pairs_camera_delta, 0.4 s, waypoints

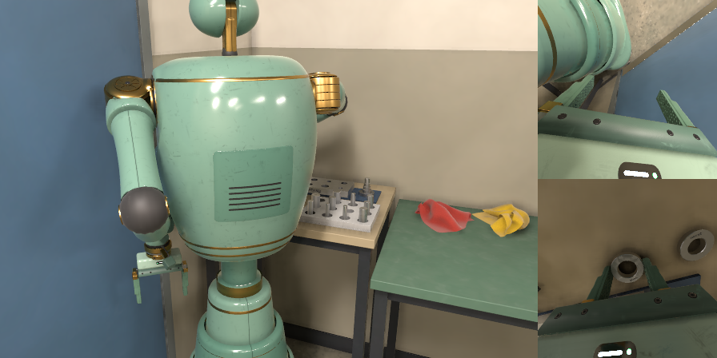R -6 43 1712, 0 95 31, -89 -14 44, 52. L -286 309 1208, 0 95 31, -95 10 -29, 110. Base. Camera 1448, 0 -95 -31

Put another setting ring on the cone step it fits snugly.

R: position x=+136 y=-57 z=-25 rotation rx=-0.1 ry=+2.3 rz=+0.7 grip=-10 | L: position x=+0 y=+0 z=+0
